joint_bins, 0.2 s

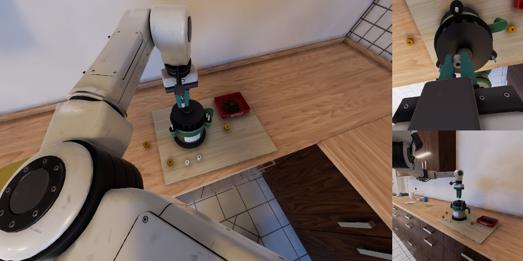R joints -57 80 84 80 -80 -94 -24, 850 138 225, -1 -1 -100, 4 -100 1, 15. Torso joints 588. Base. Head -14 59. Camera 508 178 600, 50 -13 -86, -25 -97 0

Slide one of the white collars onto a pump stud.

154 129 124 84 131 133 144 0 129 128 128 128 128 128
